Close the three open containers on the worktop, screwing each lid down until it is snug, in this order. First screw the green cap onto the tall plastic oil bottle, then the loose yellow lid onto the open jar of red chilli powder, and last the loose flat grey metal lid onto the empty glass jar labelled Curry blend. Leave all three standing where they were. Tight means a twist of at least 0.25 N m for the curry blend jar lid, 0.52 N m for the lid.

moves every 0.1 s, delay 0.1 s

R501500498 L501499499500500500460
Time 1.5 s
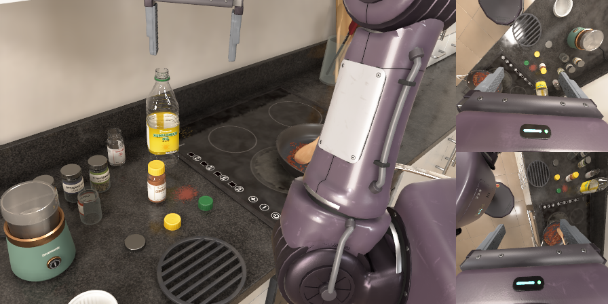C535 R580541392468595503441477577110e658517347 L493562406500600500400500501110e545518351

R502501499499499500500 L501501497498500500500
R504503499497498500500 L500504494496501501500
R508507500492497499500 L498508489491501501500
R512511501488495499500 L496513484486502502500
R517514502483493500500 L493519483483505503500
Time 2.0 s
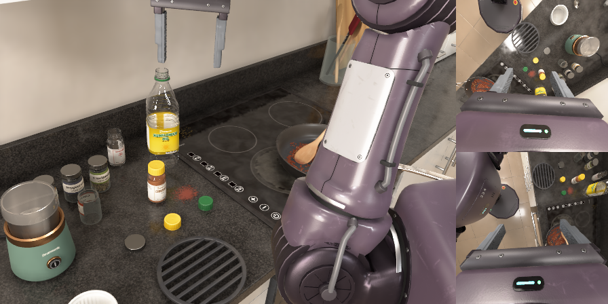C535 R583544392469595491437487576110e663521357 L491566402499599486400499503070e550520356

R520516501478492501500 L487524482482509505500
R518513500479493501500 L484521485486511505500
R511508498485496501500 L486514490493510504500
R506505495489498501500 L487510492497509503500
R504504494490499501500 L487508492497508503500e492494488
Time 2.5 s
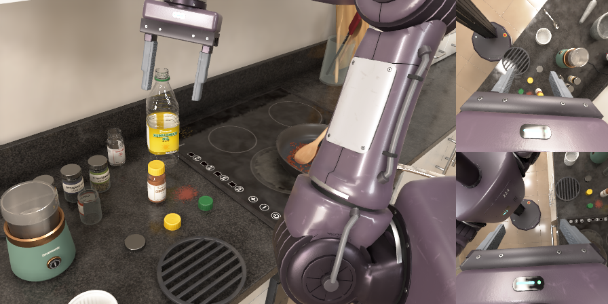C535 R590551393469585458429510570110e675536376 L484576396487593467403494522070e548520358

R505504497489499501500 L488508496497508503500e503496485
R506505500489499501500 L491509500498509503500e503498489
R508507501484499502500 L484515500498514505500e497498493
R510509500476499503500 L469523501496524508500e495498495
R512511500470499502500 L460528501494530510500e502501502
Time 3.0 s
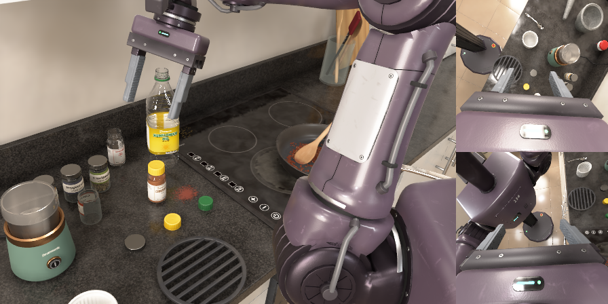C535 R594554393468568434427527563110e680552387 L473584396470589467413488547070e548518352

R512510500468498501500 L459529502492532511500e511506512
R512510500468497500500 L463527505492532510500e516510519
R511509502468498499500 L469522510494531509500e513509519
R509509503467500499500 L477517516496530508500
R507511504466504499500 L485513521499530506500
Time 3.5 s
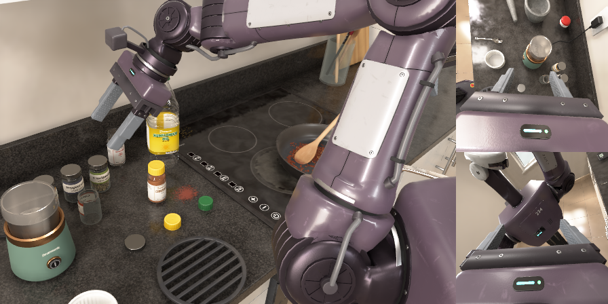C535 R599560394470517406426558534110e683587398 L455598401440578483456485589070e554522359

R503513505468510499500 L491509526500530506500e504502502
R498514507470517499500 L495506528501529507500
R495516508474523499500 L496505529501529509500
R492519510480527498500 L496505530501528511500
R488521511486530498500 L496504530500527512500
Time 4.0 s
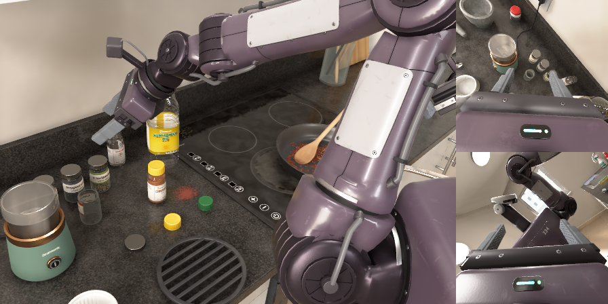C535 R598568399439471426436573524110e697612384 L451603417430568520511483598070e555522360

R486523512491531497500 L497504531499526513500
R485524512496531496500 L500503532499525513500
R484526513501531495500 L505502534499525511500
R483528514506531494500 L510500536499525507500
R482530515510529493500 L515498539499525504500
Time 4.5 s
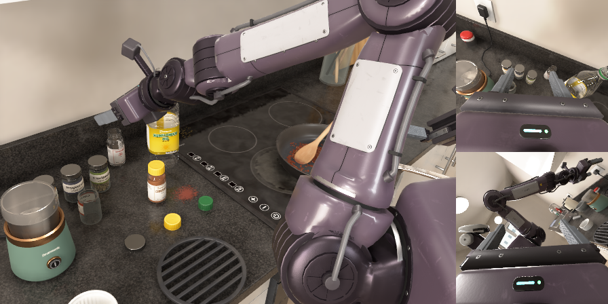C535 R590582407407474474464578551110e712607366 L453605436435555552558491581070e552524365

R481530515513527492500 L519497540499525503500e493505512
R480531516516526491500 L521496541500525503500e492506514
R479532517518524490500 L522496542502525503500e486505513
R479532517520522488500 L522495541504524504500e488509519
R478532517521520486500 L520495537505522505500e489510519
